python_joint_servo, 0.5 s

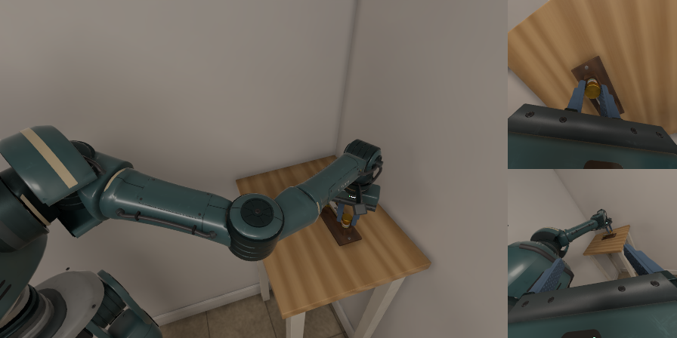R joints 22 28 8 139 -68 81 -1, 288 -95 365, -1 99 -12, 94 -3 -33, 110. L joints 75 22 92 60 103 86 -157, 373 659 63, -1 0 -100, -96 -27 1, 26. Torso joints 496. Base. Camera 505 186 631, -53 55 -64, 77 64 -8
right.servo_j([0.379, 0.482, 0.136, 2.426, -1.184, 1.410, -0.014])
right.gripper.move(0.110)
left.servo_j([1.305, 0.390, 1.610, 1.042, 1.806, 1.507, -2.746])
left.gripper.move(0.026)
torso.move(0.496)
base.move(0.000, 0.000, 0.000)

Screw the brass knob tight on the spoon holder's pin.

left.servo_j([1.306, 0.390, 1.611, 1.043, 1.807, 1.506, -2.744])
left.gripper.move(0.037)
